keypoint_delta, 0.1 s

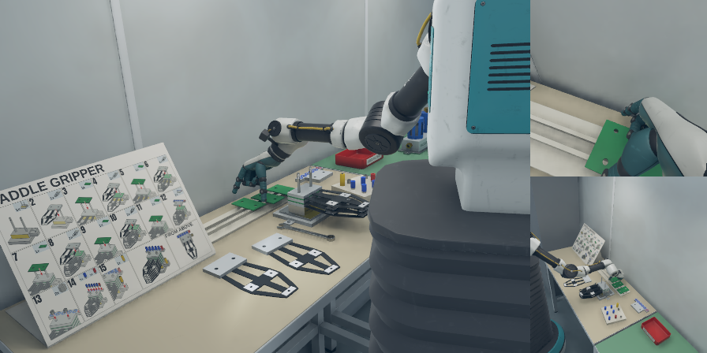R -82 494 1279, -28 91 -32, -75 0 67, 72, tips 15 -12 123, 15 106 124, 7 44 74, -10 40 66, -22 39 59. Base. Camera 1394, -2 33 94, 100 7 0

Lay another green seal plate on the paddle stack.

R500507500495501503502500497t500500500i500499500m500500500r500500500l500500500 B500500500
